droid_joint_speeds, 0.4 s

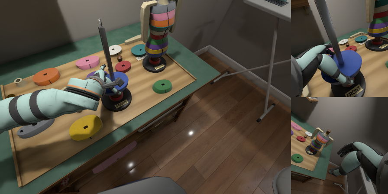R joints 55 103 14 106 139 -117 68, 421 -374 464, 17 1 -99, 98 8 17, 51, tips 13 8 104, 18 71 105, 3 71 105. L joints 73 40 -63 119 51 -99 146, 533 -5 113, 25 -48 -84, -95 -29 -11, 81, tips 14 10 102, 21 -116 86, 4 -81 108. Torso joints 166. Base. Head -14 43. Camera 190 -22 508, 53 -18 -83, -24 -97 6

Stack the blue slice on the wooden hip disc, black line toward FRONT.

[0.01, 0.00, -0.01, 0.00, 0.00, 0.00, 0.00, 0.37, 0.000, 0.000, 0.000, 0.000, 0.000, 0.000, 0.000, 0.000, 0.000, -0.02, -0.01, -0.04, -0.01, -0.05, 0.03, 0.01, 0.00, 0.000, 0.009, -0.001, 0.000, 0.000, 0.000, -0.001, -0.009, 0.001, -0.001, 0.000, 0.000, 0.000, 0.00, 0.00]
